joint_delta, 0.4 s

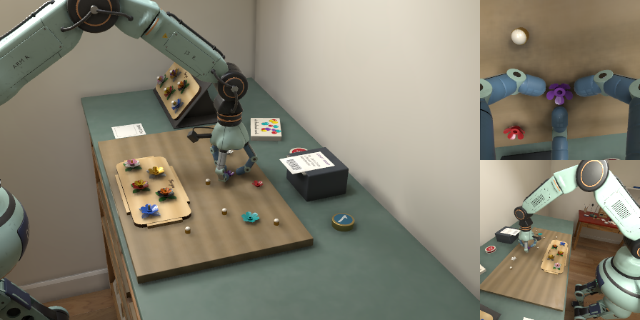R joints 4 41 82 1 49 -54, 565 -38 25, 0 0 -100, 65 76 0, 33, tips 0 -25 133, 21 13 133, -21 12 133. Torso joints 271. Base. Camera 172 -1209 761, 30 82 -49, 94 -33 1

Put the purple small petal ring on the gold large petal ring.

R500500500500500500485t500507500i493495500m508496500 B500500500
